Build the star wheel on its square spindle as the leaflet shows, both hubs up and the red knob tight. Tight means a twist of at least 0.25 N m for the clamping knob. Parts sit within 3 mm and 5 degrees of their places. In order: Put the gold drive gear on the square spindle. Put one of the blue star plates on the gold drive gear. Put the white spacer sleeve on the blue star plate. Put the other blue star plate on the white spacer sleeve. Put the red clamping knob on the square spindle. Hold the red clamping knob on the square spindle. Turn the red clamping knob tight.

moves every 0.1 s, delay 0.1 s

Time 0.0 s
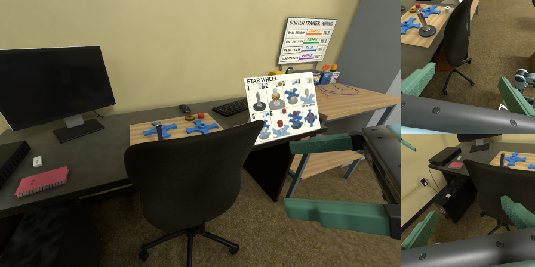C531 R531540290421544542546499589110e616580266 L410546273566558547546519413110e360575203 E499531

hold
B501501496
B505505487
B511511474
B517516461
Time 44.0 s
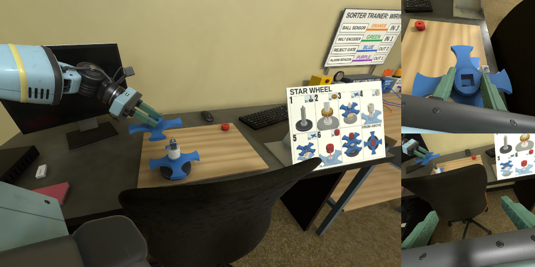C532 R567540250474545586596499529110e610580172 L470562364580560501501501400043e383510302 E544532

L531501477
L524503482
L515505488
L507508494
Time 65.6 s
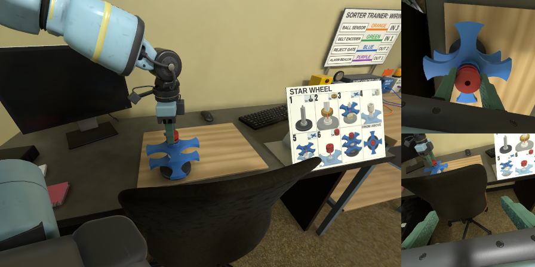C532 R567539250474544586596499530110e610580172 L478572355500600500511500599039e417491315 E544532

L501501499500556500500
L501501499500556501500
L501501498500556501500
L501501498500557501500
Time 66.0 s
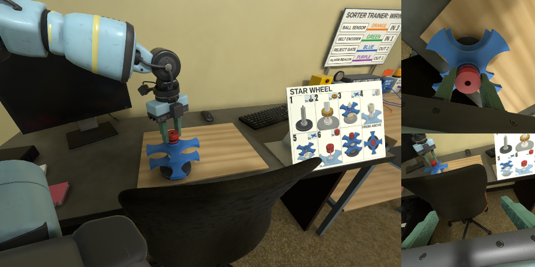C532 R567539250474545586596499530110e610580172 L479572355500600500580500559039e412499319 E544532

L501501498500557501500
L500501498500556501500
L500501498500556501500e493517508
L500501498500557501500
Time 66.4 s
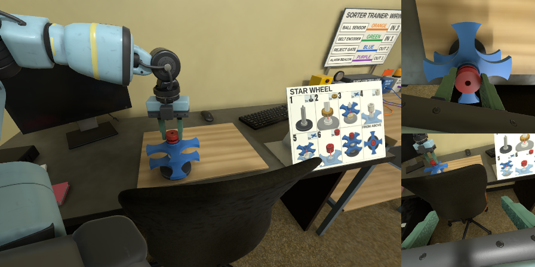C532 R567539250474545586596499530110e610580172 L479572356501600500598499480039e409506322 E544532

L500501498500557501500
L499501498501556501500
L499501498501556501500
L499501498501557502500
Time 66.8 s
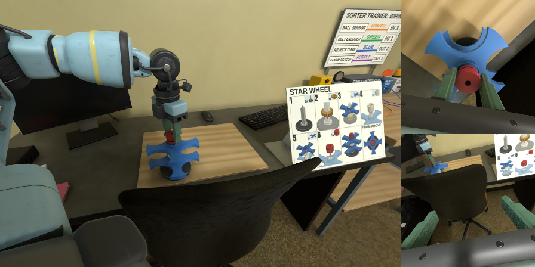C532 R567540250474545586596499530110e610580172 L479572355501600499551499414039e407511325 E544532

L499501499501557501500
L499501499502556501500
L499501499502556501500
L499501500502556501500e498510503
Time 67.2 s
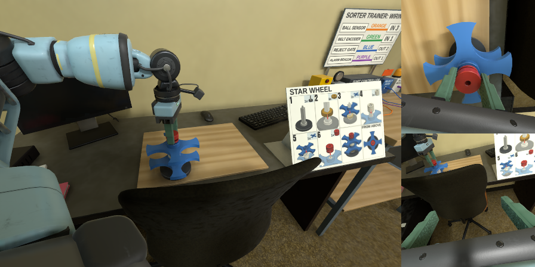C532 R567540250474545586596499530110e610580172 L479572355500600499471499404039e407514326 E544532

L499501500502556501500
L500500500501556500500
L500500500501557500500
L500500500501556500500
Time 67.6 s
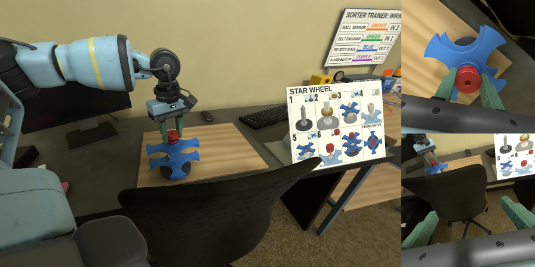C532 R567539250474545586596499529110e610579172 L478572355500600499409499458039e407516327 E544532

L500500501501556500500
L501500501501556500500
L501500501501556500500
L501500501501556500500
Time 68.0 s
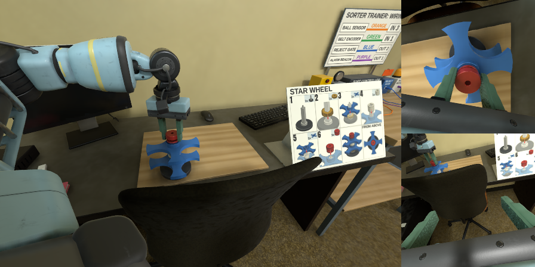C532 R567539250474544586596499530110e610579173 L478572355500600499408500539039e406518327 E544532

L502500500501552500500e500507503
L502500500501533500500
hold
hold
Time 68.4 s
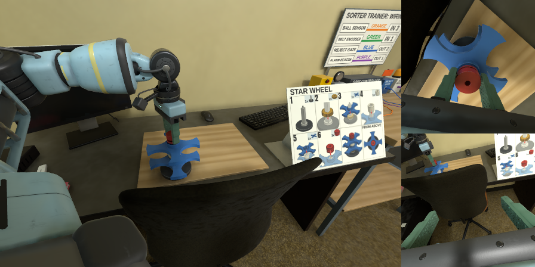C532 R567540250474545586596499530110e610580172 L478572355500600499446501584039e406521328 E544532

hold
L502500500501500500514
L502500500501500500509
hold
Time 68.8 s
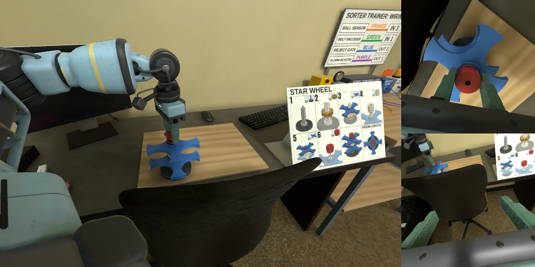C532 R567540250474545586596499530110e610580172 L478572355500600499447500585053e406520328 E544532

hold
hold
hold
L500500500500500500505
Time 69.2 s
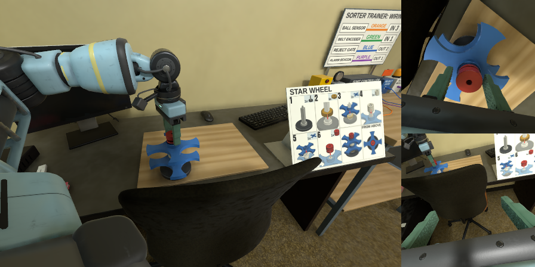C532 R567540250474545586596499530110e610580172 L478572355500600500447500584048e406520328 E544532

hold
L500500500500496500500
L500500500500477499500
L500500500500456499500
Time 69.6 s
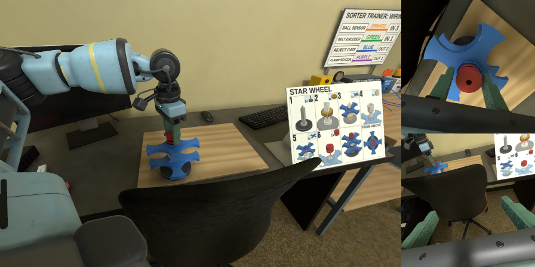C532 R567540250474545586596499530110e610580172 L479572355500600500435500576048e406520328 E544532

L500500500499446499500
L500500500499444499500
L500500500500444500500
L500500500500445500500
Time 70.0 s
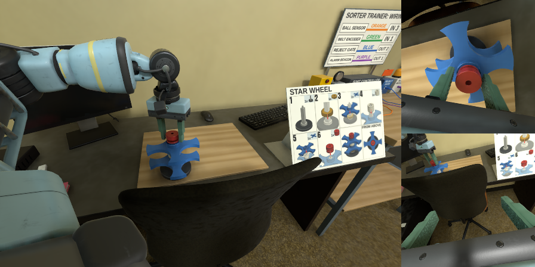C532 R567540250474545586596499530110e610580172 L479572355500600500400500504048e406518327 E544532

L500500500500445499500e501497499
L500500500500444499500
L500500500500444499500
L500500500500444500500
